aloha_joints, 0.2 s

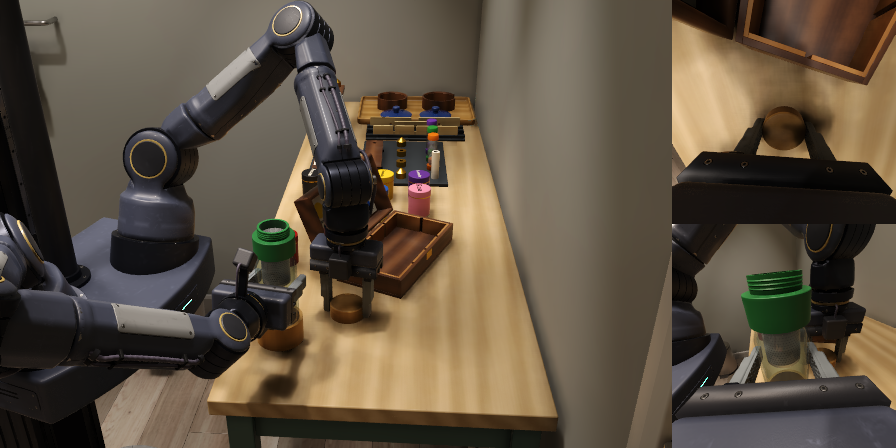R joints 37 58 46 116 38 36 47, 378 31 106, -10 98 -17, 99 10 0, 63. L joints 12 45 33 104 -53 57 -34, 455 124 17, 0 0 -100, 100 7 0, 57. Torso joints 512. Base. Camera 813 -777 672, -34 82 -46, 93 37 -2
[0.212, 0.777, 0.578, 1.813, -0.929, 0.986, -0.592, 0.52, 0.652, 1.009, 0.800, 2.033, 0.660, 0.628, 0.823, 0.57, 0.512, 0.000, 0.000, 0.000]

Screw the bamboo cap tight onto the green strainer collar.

[0.212, 0.762, 0.589, 1.806, -0.912, 1.004, -0.604, 0.43, 0.653, 1.008, 0.801, 2.033, 0.661, 0.628, 0.823, 0.48, 0.512, 0.000, 0.000, 0.000]
